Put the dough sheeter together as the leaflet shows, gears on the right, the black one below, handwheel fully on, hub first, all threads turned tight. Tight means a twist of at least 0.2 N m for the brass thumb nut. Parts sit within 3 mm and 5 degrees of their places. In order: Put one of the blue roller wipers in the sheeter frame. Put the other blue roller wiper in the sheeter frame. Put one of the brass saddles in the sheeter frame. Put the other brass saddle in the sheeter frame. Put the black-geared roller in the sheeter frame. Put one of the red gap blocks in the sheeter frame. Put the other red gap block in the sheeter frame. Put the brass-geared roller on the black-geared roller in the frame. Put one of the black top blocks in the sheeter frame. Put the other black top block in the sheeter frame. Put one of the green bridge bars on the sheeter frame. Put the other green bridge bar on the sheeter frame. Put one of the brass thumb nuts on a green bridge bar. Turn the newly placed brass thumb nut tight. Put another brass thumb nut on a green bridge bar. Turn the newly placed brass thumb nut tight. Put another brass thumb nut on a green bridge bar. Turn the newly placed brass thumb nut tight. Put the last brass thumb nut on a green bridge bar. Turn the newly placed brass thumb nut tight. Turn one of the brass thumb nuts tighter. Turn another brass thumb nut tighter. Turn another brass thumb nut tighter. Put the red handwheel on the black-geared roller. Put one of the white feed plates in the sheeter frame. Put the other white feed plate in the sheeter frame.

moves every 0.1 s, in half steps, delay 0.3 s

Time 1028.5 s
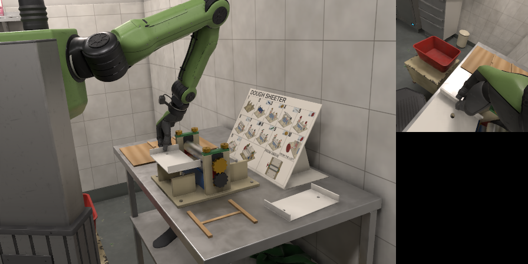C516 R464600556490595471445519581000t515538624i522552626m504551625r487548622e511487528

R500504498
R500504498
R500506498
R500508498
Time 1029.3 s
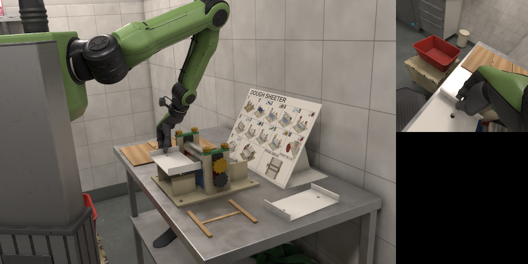C516 R464602556490595471445519581000t515538624i522552626m504551625r487548622e511489528

R500506498e498508502
R500506498e498506502
R502506498
R502504498
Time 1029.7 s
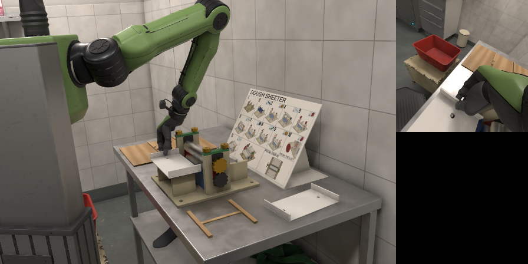C516 R464604556490595471445519581000t515538624i522552626m504551625r487548622e511491528

R499504496
hold
hold
R502498498
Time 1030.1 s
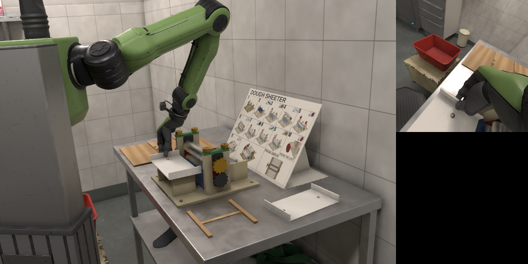C516 R464606556490595471445519581000t515538624i522552626m504551625r487548622e511492528

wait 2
Rt500524490i498489495m501494497
Rt500508497i499496498m500498499r500499500
Rt500499500i500501500m500501500r500501500
Rt500498500i501502500m500502500r500502500
